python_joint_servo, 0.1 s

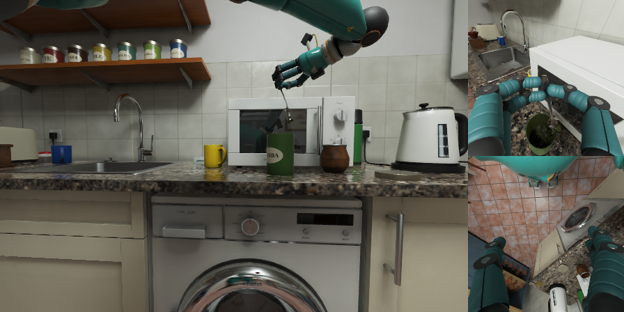R joints 169 41 -78 72 143 -115 -7, 303 16 390, 0 0 -100, 0 100 0, 126, tips 0 -75 146, 12 74 147, -12 74 147. L joints 148 43 -134 58 -105 109 18, 629 400 280, 0 96 -27, 100 0 1, 4, tips 0 11 129, 12 -14 130, -12 -7 130. Torso joints 397. Camera 157 69 82, 65 76 -5, 76 -65 0
right.servo_j([2.956, 0.711, -1.360, 1.259, 2.495, -2.009, -0.125])
right.gripper.move(0.126)
right.move_thumb(0.000, -0.075, 0.146)
right.move_index(0.012, 0.074, 0.147)
right.move_middle(-0.012, 0.074, 0.147)
left.servo_j([2.587, 0.759, -2.337, 1.017, -1.835, 1.910, 0.309])
left.gripper.move(0.004)
left.move_thumb(0.000, 0.011, 0.129)
left.move_index(0.012, -0.014, 0.130)
left.move_middle(-0.012, -0.007, 0.130)
torso.move(0.397)

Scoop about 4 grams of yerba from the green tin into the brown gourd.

left.servo_j([2.574, 0.790, -2.342, 0.980, -1.803, 1.912, 0.133])
left.gripper.move(0.001)
left.move_thumb(0.000, 0.008, 0.127)
left.move_index(0.012, -0.013, 0.130)
left.move_middle(-0.012, -0.005, 0.129)
